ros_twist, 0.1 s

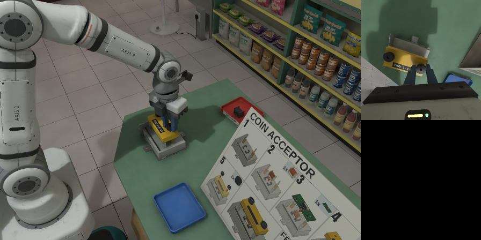R 485 -2 116, 1 0 -100, 39 -92 0, 25. Base. Camera 195 -640 807, 33 64 -69, 87 -49 -4

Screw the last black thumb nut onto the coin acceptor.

twist: {linear: {x: -0.001, y: 0.000, z: -0.010}, angular: {x: -0.04, y: -0.02, z: 2.05}}
gripper: {position: 0.017}
cmd_vel: {linear: {x: 0.000, y: 0.000}, angular: {z: 0.00}}
